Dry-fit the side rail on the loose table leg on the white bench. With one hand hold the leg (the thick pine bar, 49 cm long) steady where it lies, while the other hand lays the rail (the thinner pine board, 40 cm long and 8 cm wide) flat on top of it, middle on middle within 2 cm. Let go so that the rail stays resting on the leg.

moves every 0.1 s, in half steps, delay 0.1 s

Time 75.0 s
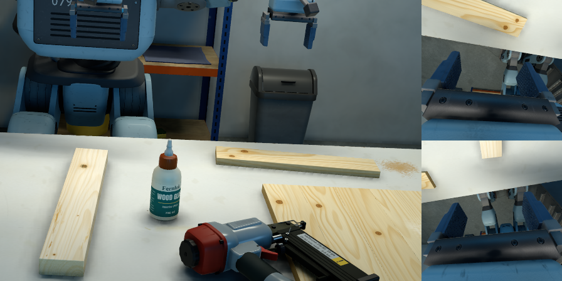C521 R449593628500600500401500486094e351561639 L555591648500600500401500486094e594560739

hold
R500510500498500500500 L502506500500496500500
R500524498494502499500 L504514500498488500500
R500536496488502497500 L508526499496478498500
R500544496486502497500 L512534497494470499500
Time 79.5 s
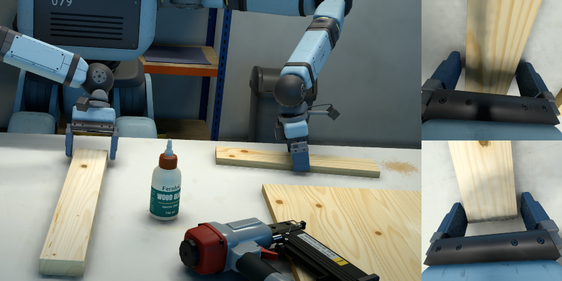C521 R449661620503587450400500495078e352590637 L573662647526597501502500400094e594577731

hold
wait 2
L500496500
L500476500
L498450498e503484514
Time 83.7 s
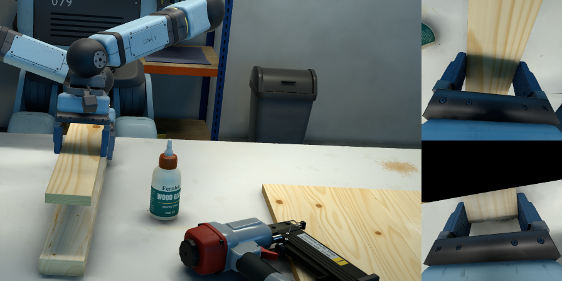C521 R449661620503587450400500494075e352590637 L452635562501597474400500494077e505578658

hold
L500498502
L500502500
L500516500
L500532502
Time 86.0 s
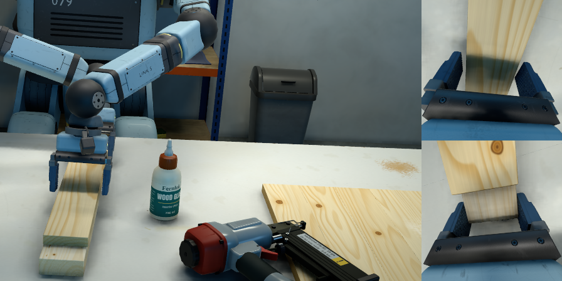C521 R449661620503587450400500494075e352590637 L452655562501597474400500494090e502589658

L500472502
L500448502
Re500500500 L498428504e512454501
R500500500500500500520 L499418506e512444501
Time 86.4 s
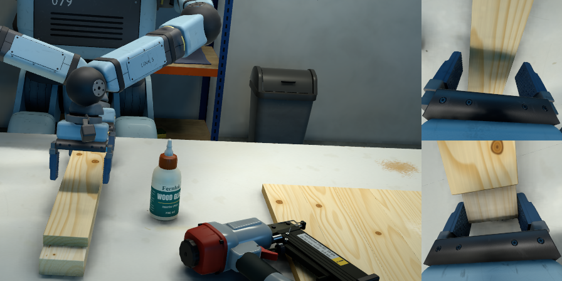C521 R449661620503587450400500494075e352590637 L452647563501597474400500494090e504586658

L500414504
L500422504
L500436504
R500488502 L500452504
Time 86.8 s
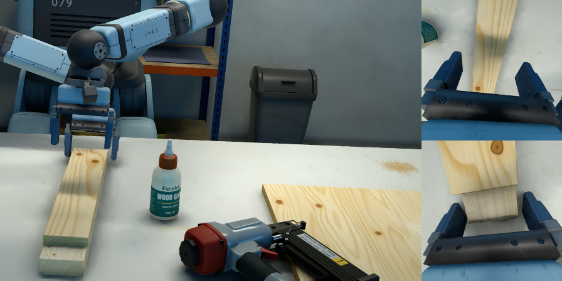C521 R449661620503587450400500494094e352590637 L452627564501597474400500494090e507573659

R500470504 L500466502
R501448508 L498480500
R499426512 L498492500
R499414512
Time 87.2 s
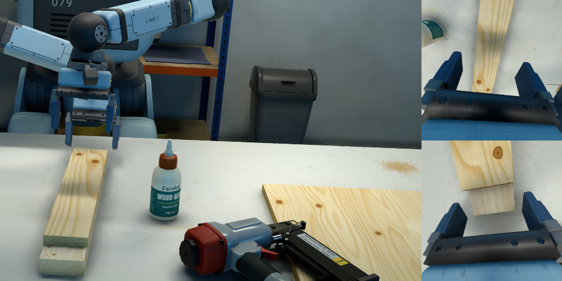C521 R449653622503587450400500494094e352586637 L452622564501597474400500494090e507571659

R499412510
R499420508
R500430504
R500448502
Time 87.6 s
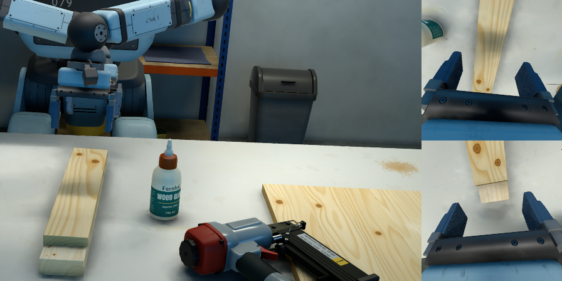C521 R448634624503587450400500494094e349576637 L452622564501597474400500494090e507571659

R500464500
R500478500
hold
hold
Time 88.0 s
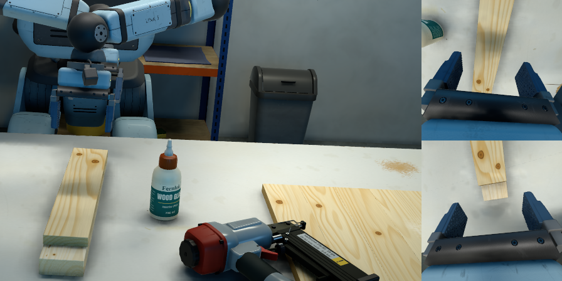C521 R449627624503587450400500494094e349571638 L452623564501597474400500494090e507571659

hold
hold
hold
hold
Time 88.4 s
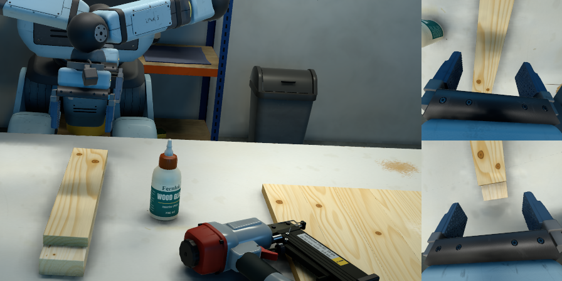C521 R448627624503587450400500494094e349571638 L452623564501597474400500494090e507571659

hold
hold
hold
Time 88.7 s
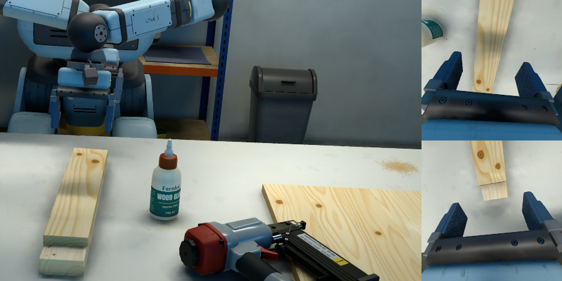C521 R449627624503587450400500494094e349571638 L452623564501597474400500494090e507571659

hold
hold
hold
hold
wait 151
done
